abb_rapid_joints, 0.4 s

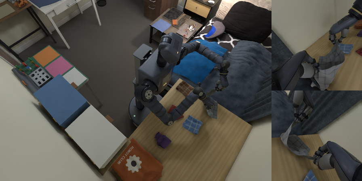R joints 42 -1 -61 106 3 -95 34, 480 108 151, 19 -10 -98, 87 48 12, 0, tips 16 44 123, 21 57 126, 4 55 125, -13 50 122, -27 52 110. L joints 12 62 -10 106 94 -61 -14, 482 292 156, -7 -35 -93, -82 55 -15, 0, tips 14 -46 124, 22 -51 126, 5 -49 125, -12 -47 122, -27 -49 110. Torso joints 720. Base. Camera 301 -566 1310, -29 33 -90, 79 62 -3
T_ROB_R: MoveAbsJ [41.7,-1.4,-61.1,105.7,3.3,-95.4,34.5], vmax, fine, tool0;
T_ROB_R: g_MoveTo 0.0;
T_ROB_R: Set_thumb [15.9,43.7,123.1];
T_ROB_R: Set_index [20.9,57.0,125.7];
T_ROB_R: Set_middle [4.3,55.2,125.3];
T_ROB_R: Set_ring [-12.8,50.4,121.5];
T_ROB_R: Set_little [-27.3,52.1,109.6];
T_ROB_L: MoveAbsJ [12.3,62.0,-10.3,106.4,93.8,-60.8,-14.0], vmax, fine, tool0;
T_ROB_L: g_MoveTo 0.0;
T_ROB_L: Set_thumb [13.7,-45.8,123.7];
T_ROB_L: Set_index [22.0,-50.6,125.8];
T_ROB_L: Set_middle [4.9,-49.3,125.1];
T_ROB_L: Set_ring [-12.4,-47.2,121.9];
T_ROB_L: Set_little [-27.2,-48.5,109.5];
Set_torso [719.8];
Set_base [0.0,0.0,0.0];

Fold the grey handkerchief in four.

T_ROB_R: MoveAbsJ [43.6,-1.8,-56.4,106.0,6.0,-95.9,34.0], vmax, fine, tool0;
T_ROB_R: Set_thumb [17.0,54.9,118.9];
T_ROB_R: Set_index [20.6,47.8,122.7];
T_ROB_R: Set_middle [4.5,51.1,123.5];
T_ROB_R: Set_ring [-12.8,50.9,121.5];
T_ROB_R: Set_little [-27.2,52.8,109.6];
T_ROB_L: MoveAbsJ [17.8,61.9,-11.4,106.5,91.6,-62.1,-8.7], vmax, fine, tool0;
T_ROB_L: Set_thumb [19.1,-77.2,106.7];
T_ROB_L: Set_index [18.6,-29.8,115.9];
T_ROB_L: Set_middle [5.0,-40.0,119.9];
T_ROB_L: Set_ring [-12.4,-47.9,121.8];
T_ROB_L: Set_little [-27.1,-49.0,109.5];
